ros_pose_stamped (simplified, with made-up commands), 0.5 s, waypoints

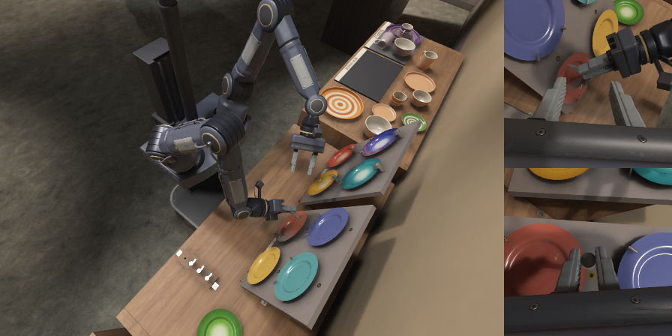R 541 -42 256, 61 66 -43, 43 17 89, 17. L 496 36 411, 35 -62 -70, -87 -49 1, 50. Base. Camera 589 -441 1147, -27 43 -86, 78 62 6
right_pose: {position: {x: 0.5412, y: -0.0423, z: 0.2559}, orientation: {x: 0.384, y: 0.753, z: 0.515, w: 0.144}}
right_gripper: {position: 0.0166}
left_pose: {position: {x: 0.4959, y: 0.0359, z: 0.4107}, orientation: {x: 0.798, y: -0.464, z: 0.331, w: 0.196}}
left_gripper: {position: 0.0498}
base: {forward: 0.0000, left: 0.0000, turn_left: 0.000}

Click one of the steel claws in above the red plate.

right_pose: {position: {x: 0.5524, y: -0.0469, z: 0.2508}, orientation: {x: 0.385, y: 0.754, z: 0.513, w: 0.144}}
right_gripper: {position: 0.0000}
left_pose: {position: {x: 0.4957, y: 0.0355, z: 0.4110}, orientation: {x: 0.798, y: -0.464, z: 0.331, w: 0.196}}
